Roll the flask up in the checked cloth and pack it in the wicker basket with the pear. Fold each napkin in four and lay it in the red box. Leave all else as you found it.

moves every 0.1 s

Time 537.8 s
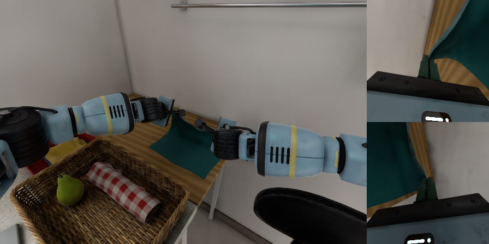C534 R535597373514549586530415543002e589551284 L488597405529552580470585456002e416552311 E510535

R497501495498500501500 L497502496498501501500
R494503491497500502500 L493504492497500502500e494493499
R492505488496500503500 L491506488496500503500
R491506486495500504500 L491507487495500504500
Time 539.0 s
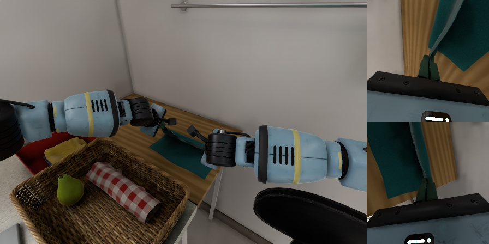C534 R524605357504569572542433561002e589553284 L477606390520573565457566438002e407546308 E510535

R490509485493500505500 L490510487492500505500
R490509487493500505500 L491510488493500505500
R492510488493500505500 L492511489493500505500
R492512489493500505500 L493513491493500505500
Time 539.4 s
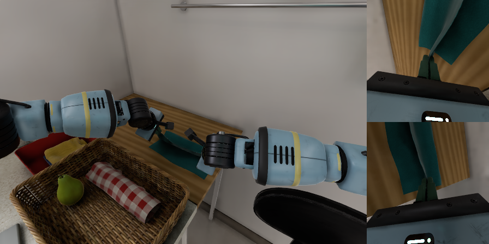C534 R520609351499576565547443568002e589555284 L473611385514581556453555432002e406546308 E510535

R493514490493500504500 L493514492494500504500
R494515491493500504500e499505500 L494515492494500504500e503500501
R495514493494500504500e500505500 L495515493495500504500
R497511495496500503500e500505500 L497511496496500503500
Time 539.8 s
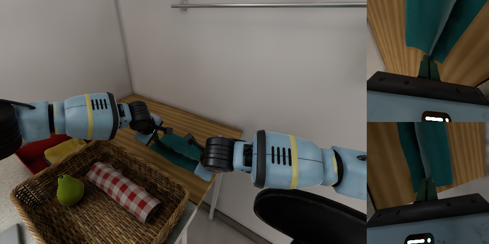C534 R517616347494582557550454573002e589558284 L470617381508587549449546427002e408546308 E510535

R498508497497500502500 L498508497
hold
hold
R500500500
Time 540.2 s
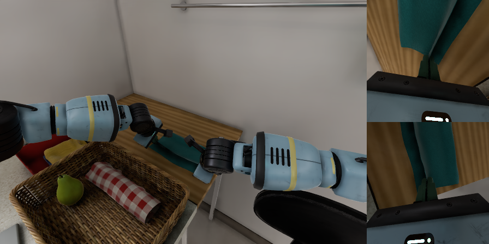C534 R516618346492583555551456574002e589559284 L469619380507588548449544426002e408547308 E510535

hold
R500500500500500500512 L500500500499500501512
R500500500499500501500 L500500500498500501500
R500500499497500502526 L499500500497500502517
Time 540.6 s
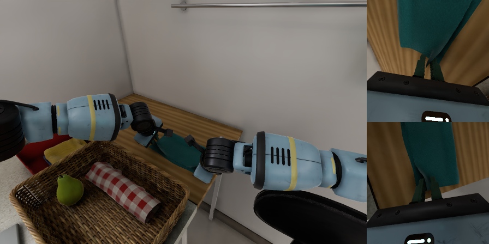C534 R516618346492584554552458574020e589559284 L469619380506589546449542425020e408547309 E510535

R499501499494500504500 L498501499495500504500
R498502498493500505503 L498502497493500505503
R497503495492500506500 L497503495491500505500
R496503492491500506500 L495503493491500506500
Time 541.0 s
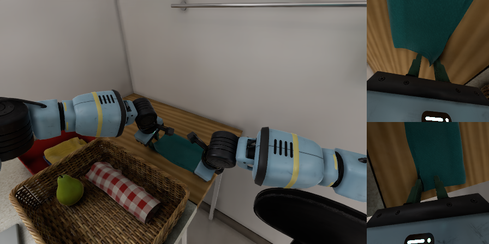C534 R515618344485589544555471578030e590560283 L468620379499594535446529421030e412546310 E510535

R494501491491500505500 L494501491492500506500
R494498491492500505500 L494498491492500505500
R495493493495500504500 L495492493494500504500
R497489495497500502500 L497488494
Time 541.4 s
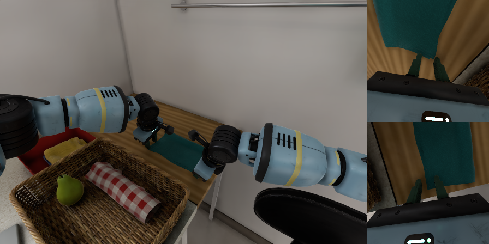C534 R513617341479591535556482581030e591561283 L466618375493596526444518419030e415545310 E510535

R498491497 L499491497
L499498499
hold
hold
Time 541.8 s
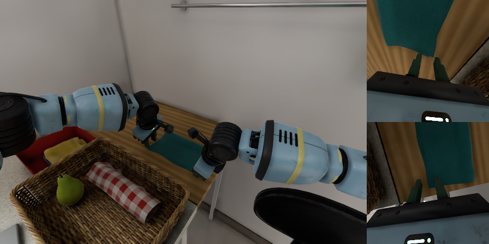C534 R512615340478591534556483581030e591560283 L465616375493596526444518419030e414544310 E510535

R503494500501500499500 L500497500498499498500
R507488500502501496503 L501493500496499496503
R512478499503501493500e503480500 L504488500494498492500e499496499
R516471499504501491505e504474500 L506484500493497489504
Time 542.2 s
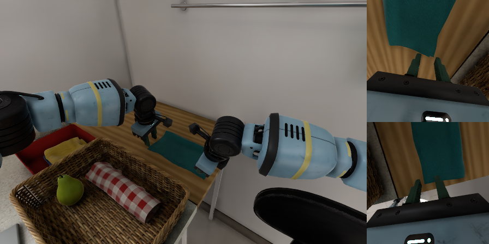C534 R516608340486591538555476580036e592555283 L467613375501598519448517417034e413544310 E510535

R519468500506502490500e504473499 L507481500492496489500
R519471500507501490500 L508484499492496490500
R519472501508500490500 L509485499494495491500
R520477502509500491500 L508490499495494494503
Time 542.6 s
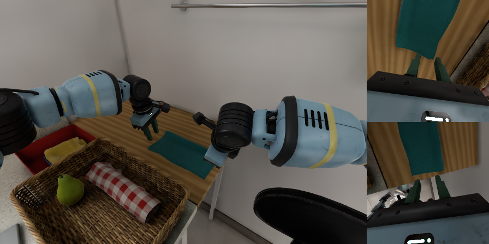C534 R525596340500588548551459575036e594545282 L470606374514599509456515411037e413543310 E510535

R520478502510499491500 L508493500497493497500
R521479503511499491500 L509496500499492499500
R520481503512498492500 L511497499500490500500
R521482503512497491500 L513497497499489501503
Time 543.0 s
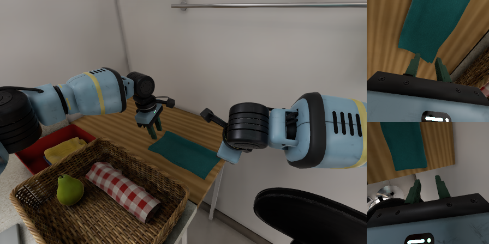C534 R534587341509577563543440568036e599539279 L475604374514599509469513406040e416543310 E510535

R521482503513497491500 L514497496499489502500
R520483504513497491500e512489491 L515498496499488502500
R520484505513497491500 L516499495499487502500
R518483506513497491500 L517499494498486502503e516493501
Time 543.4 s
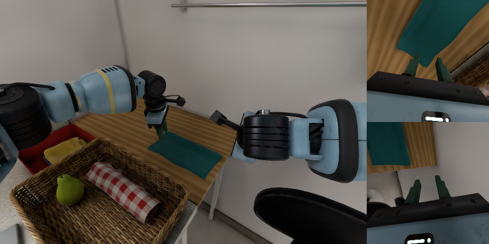C534 R543579343516562577530423556036e605535274 L481603372509599510487511401043e422541311 E510535

R517483507513497491500 L518498494498485501500
R517485507513497491500 L518498493499485501500
R515485509513497491500 L518500492498486502500
R513484510513497491497 L518499493498486502500
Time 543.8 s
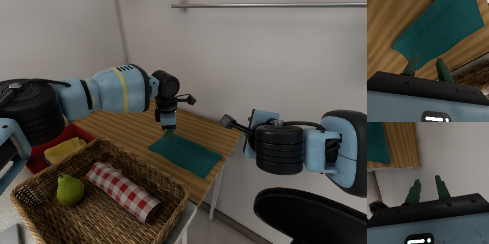C534 R550572347519543588516410540035e609533271 L489602369504600508509508401043e429539312 E510535

R511484511512497492500 L518499493499486501500
R510484512512497493500 L517500493499486501503
R510484513513498494500 L516500493499487501500
R510485513513498494500e504501497 L516501493499487501500
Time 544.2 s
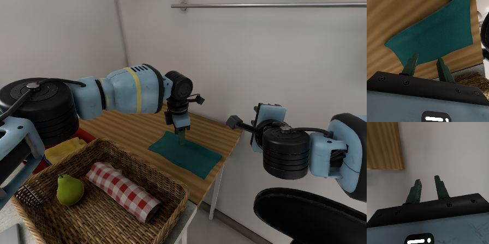C534 R554566351519525595506403525033e612534269 L496602366501600508527507404046e436539312 E510535

R510485513513497495500e504499496 L516502494499487501500
R509484514514497496500 L516502494499487500500
R510484514515497497500 L516503493499488500500
R510485514515497497500 L515505493499488500500
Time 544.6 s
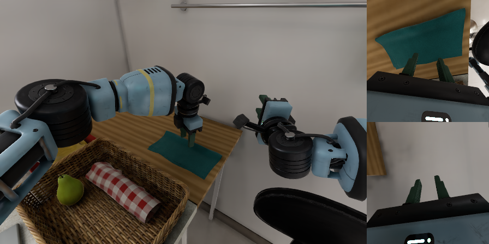C534 R559558358516501599498400501033e614535267 L504604363499600506548506412046e443539312 E510535

R511485514515497498500 L515505493499487500500e516500499
R510485514516497498500 L516505493499487500500e517500498
R510485514516497499500 L516506494499487500500e517503498
R510485515516496499500 L516508493499487500500
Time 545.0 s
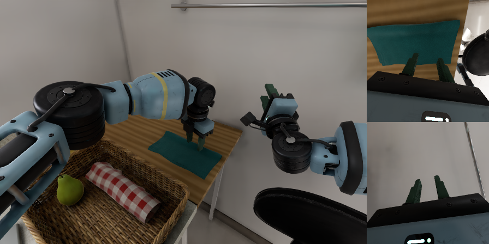C534 R563552364512480597496402480033e615539267 L510606360498600504563505422046e450540311 E510535

R510486515516496499500 L515508493499487500500
R511486514516496500500 L515507493499487500500
R510487514515496500500e495508505 L515508493499488500500
R509488513514497500500 L514508493499489500500
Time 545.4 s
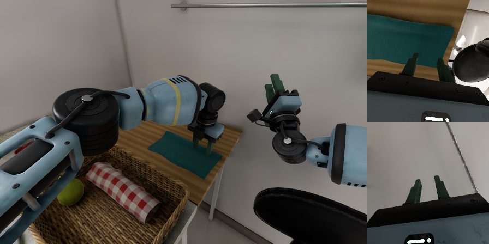C534 R568546370506457590496410457033e615544268 L516609357497600502577504436046e457543310 E510535

R506492510511497500500 L510506495500492500500
R504496506506498500500 L506505497500495500500
R502497502503499500500 L503501498500497499500
L501500499
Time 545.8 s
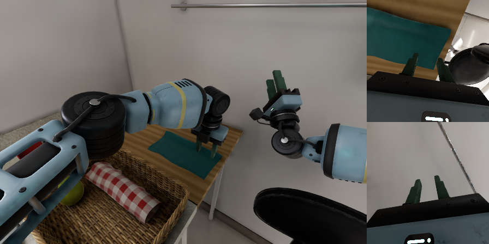C534 R570543373503447585498415447033e613546270 L520611355497600502582503443046e460544309 E510535

hold
hold
L501502499
L503505498500501500500
L506509497
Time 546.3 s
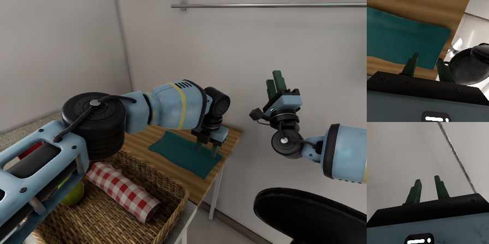C534 R570543373503447585498415447033e613546270 L520612355497600502582503443046e460545309 E510535

L507512497500502500500
L507514497
L507514497500501500500
L506512497500501500500
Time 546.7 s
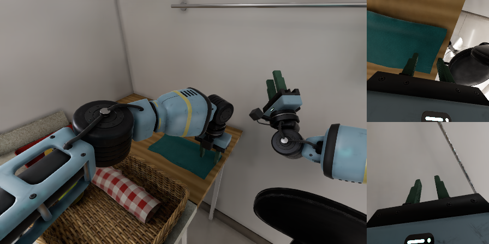C534 R570543373503447585498415447033e613546270 L523618353497600502581503441046e463549308 E510535

L504511498
L503510499500501500500
L501509499
L500508500
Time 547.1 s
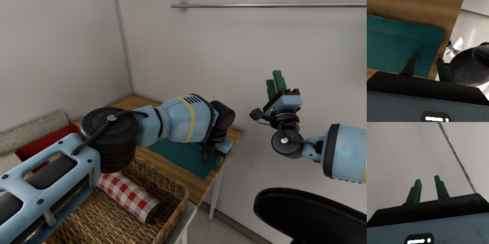C534 R570543373503447585498415447033e613546270 L525622352497600502580503440046e465552307 E510535

L500507500
L500504500
L500502500
hold
hold
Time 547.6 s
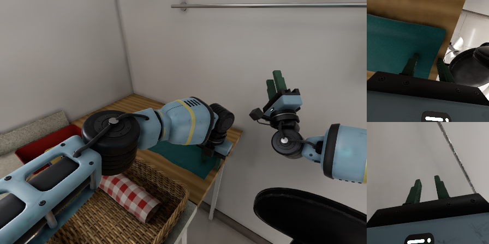C534 R570543373503447585498415447033e613546270 L525624352497600502580503440046e465553307 E510535

L499502501500500500494
L498502502500500500488
L497502502
L497502502500500501494
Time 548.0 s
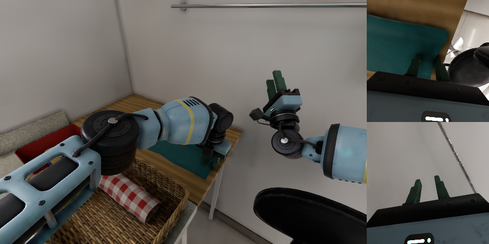C534 R570543373503447585498415447033e613546270 L524624353498600502580503440034e465553307 E510535

L497502502
R500500501 L498502501500500500494
L497502502
L497502502500500500494
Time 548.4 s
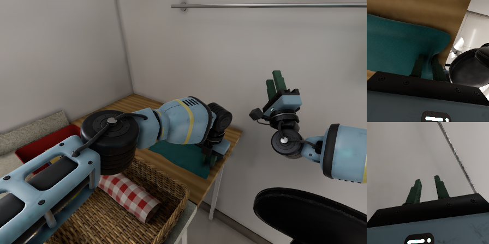C534 R570543373503447585498415447033e613546270 L523624354497600502580504440017e464553307 E510535

L497502502
R500500500 L498502501500500500492
L497502502500500500492
L496502503e498498501
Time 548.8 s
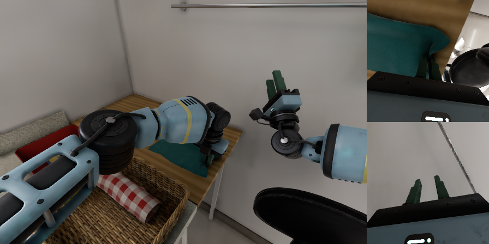C534 R570543373503447585498415447033e613546270 L522624355497600502580504441007e463553308 E510535

Le499497501
hold
hold
hold
hold
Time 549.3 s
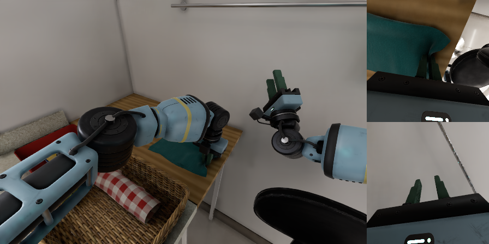C534 R570543373503447585498415447033e613546270 L521624355497600502580504441007e463551308 E510535

L498497501
L496492502500499500500
L494482504500498500495
L492474505500498500500
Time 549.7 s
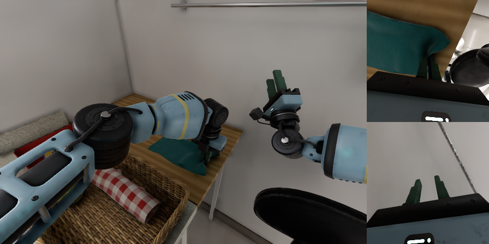C534 R570543373503447585498415447033e613546269 L520620356497600502581504442005e461549308 E510535

L491470505500497500500
L491472505501497500500
L494483504
hold
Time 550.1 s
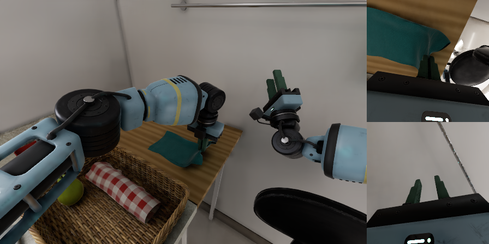C534 R570543373503447585498415447033e613546270 L516609358497600503583504445004e458543309 E510535

L500500500
hold
L500499500
L498496501
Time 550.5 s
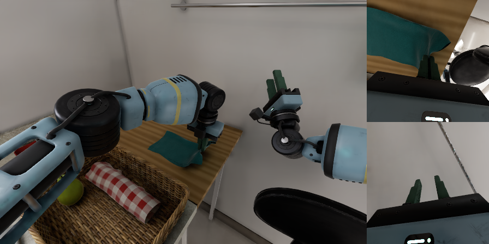C534 R570543373503447585498415447033e613546269 L516609358497600503583504444004e457543309 E510535

L497491503
L494483505501499500500e495488499
L491476506503499500500e491482500
L488472507503498500500e488482500
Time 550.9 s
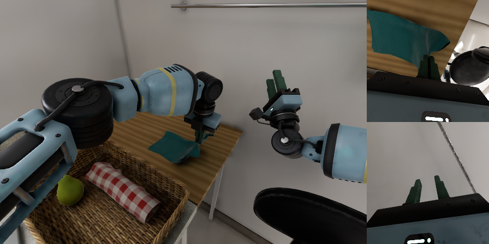C534 R570543373503447585498415447033e613546270 L513600360497600506584506446004e455538310 E510535

L487473508502497500500e489484499
L486474509502497499500
L485475510502496499500
L484476510502495499500
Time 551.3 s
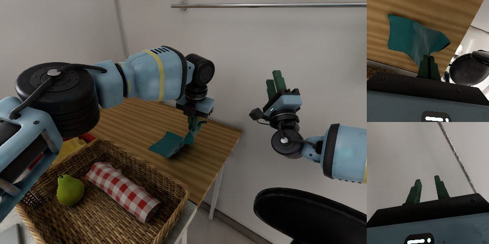C534 R570543373503447585498415447033e613546270 L508590364498600509586506450004e450532310 E510535

L483477510503494499500
L481477510503493499500
L480478510503492498500
L478478510503491497500
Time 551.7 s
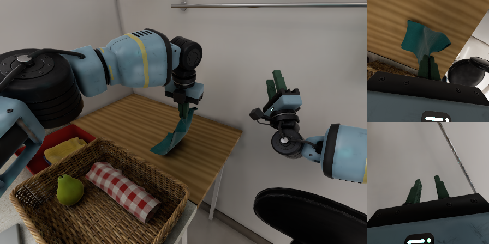C534 R570543373503447585498415447033e613546270 L498579369499599514592506461004e443527309 E510535

L476479510504490497500
L476480510504489497500e481486497
L475481511504489497500
L475482511504489497500
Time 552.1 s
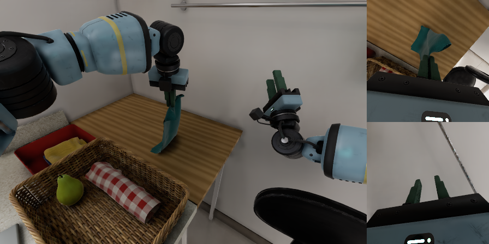C534 R570543373503447585498415447033e613546270 L487570374501598520597504477004e434521308 E510535

L475484511505488497500
L475487511505488497500
L475488511504489496500
L475490511504489495500
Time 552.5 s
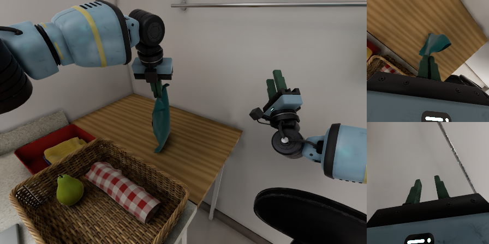C534 R570543373503447585498415447033e613546269 L476564379502596526600499495003e425519307 E510535

L475491511504488495500e482495494
L475491511503488495500
L475491511503488494500
L474492511503487493500
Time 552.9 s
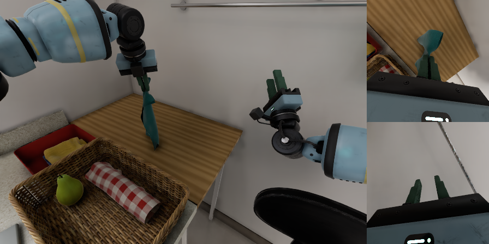C534 R570543373503447585498415447033e613546269 L467560383505595531599491511003e418518305 E510535

L474492511503487492500
L474493511503487492500
L474494511502486492500
L473495511502486492500
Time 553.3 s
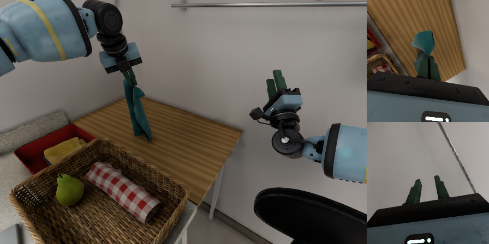C534 R570543373503447585498415447033e613546269 L454557389510592537592477533003e410519303 E510535

L473497511503487492500e485501496
L472498511503487492500e484501494
L471499510503487492500e484503495
L470501510503487492500e483506495
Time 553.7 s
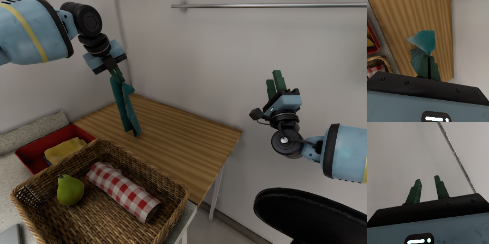C534 R570543373503447585498415447033e613546270 L441557394513589543580465549003e403520301 E510535

L468502511504486491500e481508494
L467499511505485491500e481506493
L467502509504486491500e483505493
L469502507503488491500
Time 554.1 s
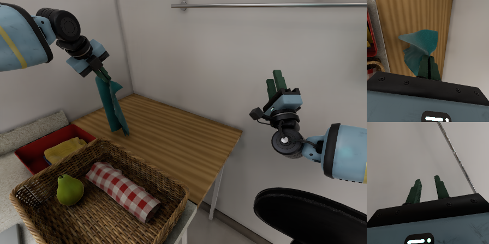C534 R570543373503447585498415447033e613546270 L427557398515585551562452562003e395523298 E510535

L470505504502490493500
L474505501501493494500
L477506497499496496500
L477511492497498497500
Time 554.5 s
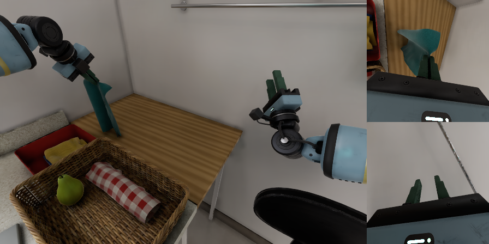C534 R570543373503447585498415447033e613546270 L417559398516583553553447567003e389526295 E510535

L477515489496499498500
L477520486495499499500
L478522484495499499500
L480522482495500499500
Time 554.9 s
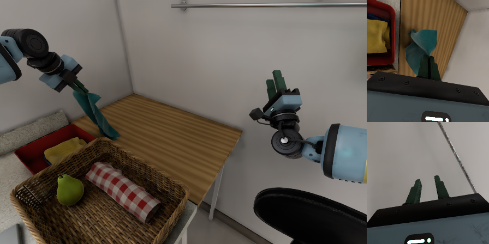C534 R570543373503447585498415447033e613546270 L405569392518586547550451571003e382531291 E510535

L482522481495500499500
L484522481494500499500e487505489
L485522482494501499500
L486522482494502499500
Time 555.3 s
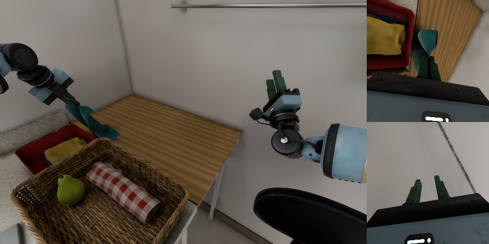C534 R570543373503447585498415447033e613546270 L398578384519590540550456574003e375534286 E510535

L486524480494502499500
L487522480494502500500
L486522480494502501500
L486521479494501501500
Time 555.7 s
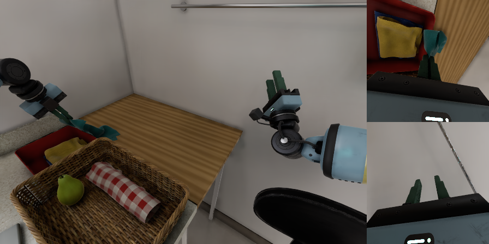C534 R570543373503447585498415447033e613546270 L392589375520593531553463577003e371538282 E510535

L485519478495501502500
L485517478495501502500
L484516477495500503500
L484514477496500503500
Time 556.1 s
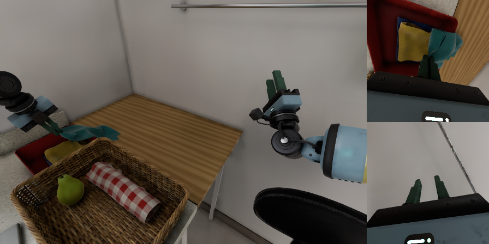C534 R570543373503447585498415447033e613546270 L385596365517596524555471578003e366541276 E510535

L486512478496500503500
L489509483496500502500
L493506489497499501500
L497503495
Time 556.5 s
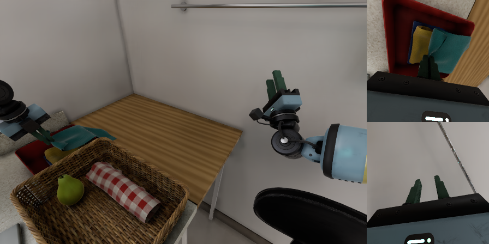C534 R570543373503447585498415447033e613546270 L381599358514597520555476580003e362543271 E510535

hold
hold
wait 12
L499501498
L497502497500500501500
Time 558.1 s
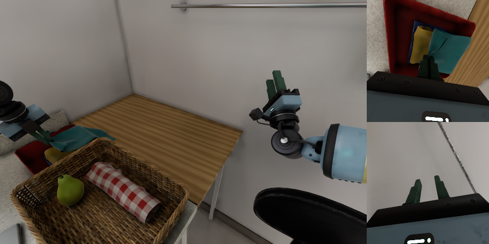C534 R570543373503447585498415447033e613546270 L381599358514597520555476580003e362543270 E510535

L496503495
L495505493499500501500
L494505491498500501500
L493504490
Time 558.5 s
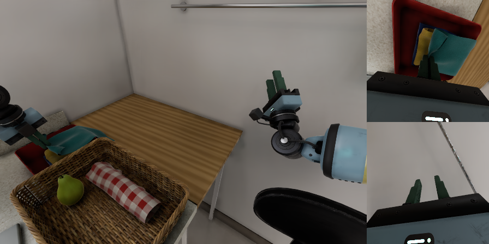C534 R570543373503447585498415447033e613546270 L378601355512597518555478580003e361544268 E510535

L493502491499500501500
L493501491498500501500
L493500490
L493500490499500501500
